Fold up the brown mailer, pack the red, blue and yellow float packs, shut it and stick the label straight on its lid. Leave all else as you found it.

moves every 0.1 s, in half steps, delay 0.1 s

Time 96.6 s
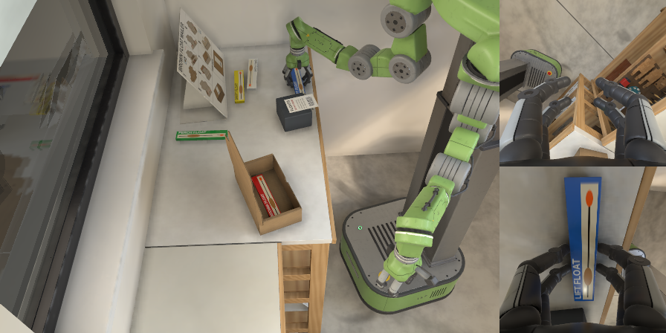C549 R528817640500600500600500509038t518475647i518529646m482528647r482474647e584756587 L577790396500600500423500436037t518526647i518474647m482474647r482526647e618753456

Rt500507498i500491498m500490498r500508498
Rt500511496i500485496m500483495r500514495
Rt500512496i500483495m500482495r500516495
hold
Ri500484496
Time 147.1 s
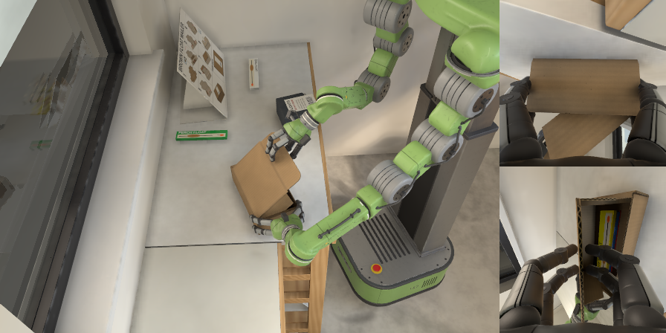C549 R500779504425559471555581521010t519486644i518511643m482512643r482487644e594774578 L500808467474553581405500469126t520579642i518422643m482424643r482579642e580758456

R519500508488500532500t500503500i500498500m500498500r500505499
R519500508488500532500t500504499i500495499m500495499r500507498 Lt499478507i500545508r500466509
R517500507488500530500t500506498i500491497m500491497r500511496
R515500505489500528500t500508497i500489495m500489495r500513494
R513502504491500525500
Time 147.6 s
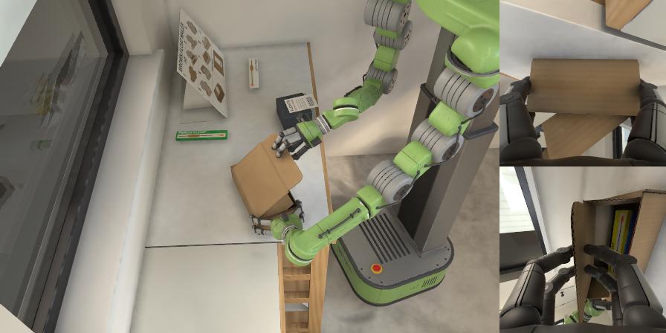C549 R504777506412534467532594512002t519489644i518508643m482508643r482490644e601776588 L500808467474553581405500469126t520579642i518422643m482424643r482579642e580758456

R511500504492500523500t500509497i500488495m500489495r500515493
R511498504492500519500m500489496
R509496504496500513500
R508496503496500509500t500507497r500514493
Ri500487494m500488494
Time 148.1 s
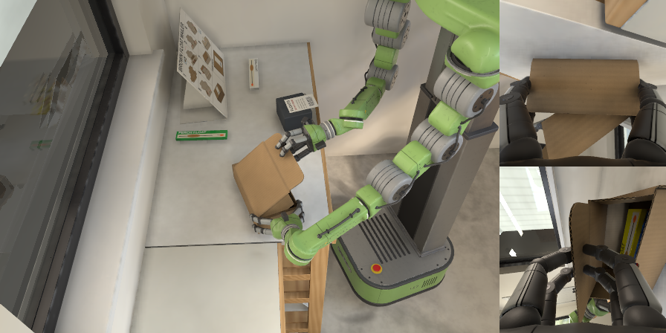C549 R506777506408515465514599505000t519492644i518507643m482507643r482492644e603778594 L500808467475553581404499471126t520579643i518422643m482424643r482579642e580758456

hold
R504496503
hold
Li500546508m500534508r500467509
hold
R502500500500500500500
hold
Ri500488494
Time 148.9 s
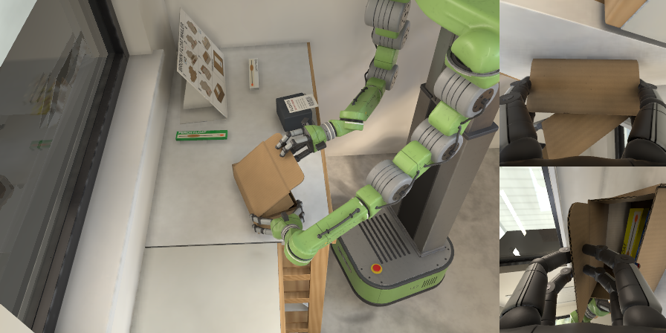C549 R506777506407514465514599504000t518492644i518507643m482507643r482492644e603778594 L500808467475553581404500471126t520579643i518422643m482424643r482579642e580758456

Rt500508496
R502500500
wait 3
Li500547508r500468509
R504498503t500504498i500493497m500494497r500508496
R505494505t500501500i500499500m500499500r500501500
R505494505502500498500t500499500i500501500m500501500r500499500
R506494503t500498500i500501500m500501500r500499500
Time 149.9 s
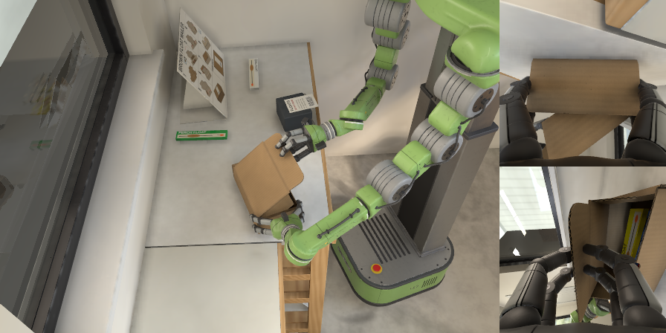C549 R506776507408515465514599505002t518491645i518508644m482508644r482491645e603777594 L500808467475553581404500470126t520579642i518422643m482424643r482579642e579757456

R504496503501500496500i500501499m500501499r500498499
R502496500504500491500
R502496500507500483500m500501500
R502492502511500476500t500499500i500501501r500498501
R502490500511500472500t500498501i500503502m500503502r500498501
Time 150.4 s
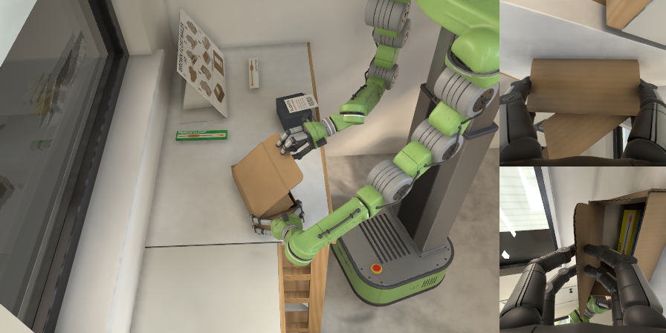C549 R507776507410528466526596510004t518489645i518509643m482509643r482488644e602776592 L500808467474553581405500470126t520580642i518422643m482424643r482580642e580758456

R504492501511500472500t500497501i500504502m500504502r500497501
R504494501508500479500t500497501i500504502m500505502r500497501
R502496500504500489500t500497501i500504501r500497501
R500498500i500503501m500503501
Rt500498501m500502501 Lt499479507i500548508m500534507
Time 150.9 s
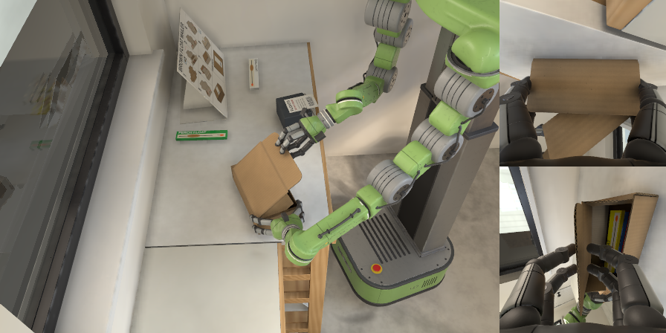C549 R508775507416544468541590516014t518485646i518515646m482515646r482485646e600774587 L500808467474553581405500469126t520580642i518422643m482424643r482580642e580758456

Ri500502501r500499501
Rt500502501i500499501m500499501r500501501
Rt500505500i500496500m500496500r500504500
Rt500506500i500495500m500495500r500505500
Rt500506500i500495500m500495500r500505500
Rt500500499i500495500m500495500r500505500
Rt500499499i500495500m500495500r500505500
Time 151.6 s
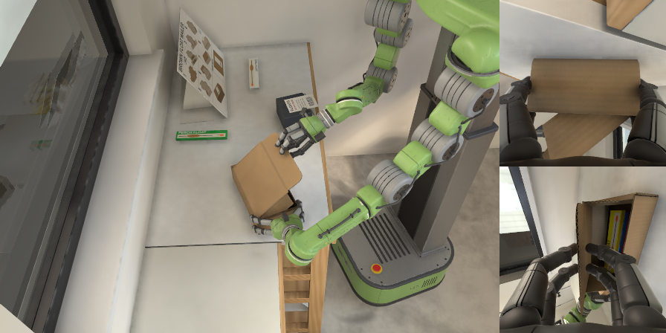C549 R507775507416544468541590516005t518490647i518511647m482511647r482489647e600774587 L500808467474553581405501469126t520580642i518423643m482425643r482580642e580758456

Ri500495500m500495500r500501500
Rt500503499i500497499m500497499r500504498
Rt500509496i500489494m500489494r500514493
Rt500515493i500481489m500481489r500523488
Rt500516492i500479487m500479487r500525486
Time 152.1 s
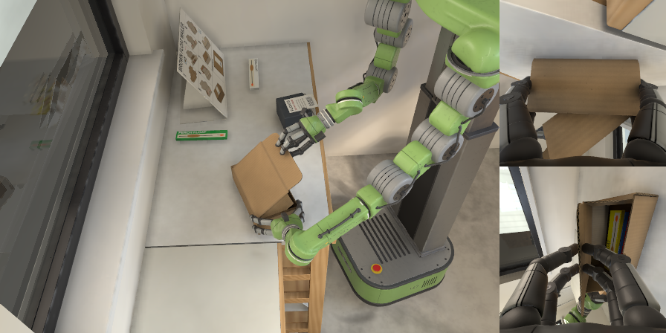C549 R507775507416544468541590516000t518491645i518505646m482505646r482491646e600774587 L500808467474553581405500469126t520580642i518423643m482425643r482580642e580758456

Rt500515493m500480488r500524487
Lr500468509
R504500501500500502500
R506506503496500513500
R508514503489502524500
R509518504488502532500
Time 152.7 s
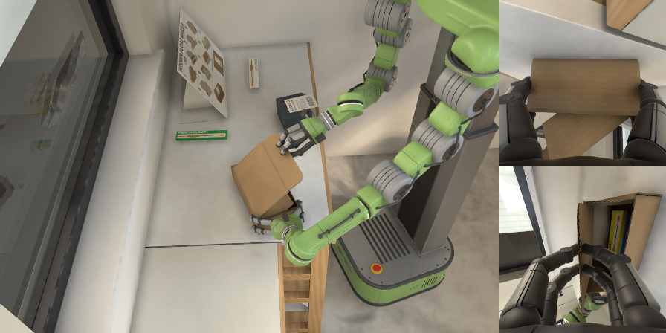C549 R508776507412535468533594512000t518491645i518505645m482505645r482492646e601775591 L500808467474553581405500470126t520580642i518423643m482425643r482580642e580758456

R507520505488500534500
R506524503485500536500
R502526500485500536500
R496530499488500530500i500481490m500481490
R491530496491500525500
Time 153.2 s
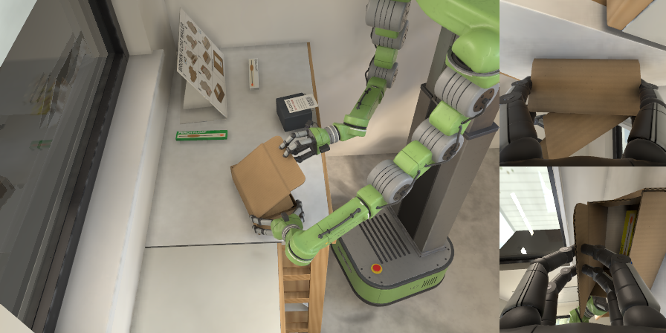C549 R509781508406502466502600500000t518491646i518504644m482504644r482491646e604779597 L500808467474553581405501469126t520581642i518424644m482426643r482581641e580758456

R491522494495500517500
Li500545507m500530507r500467510
Ri500482490m500483491
hold
R495502495t500519490i500479488m500480489r500528484
R489494492500500500500t500524485i500472481m500472483r500535477 Li500544507m500529506r500466510
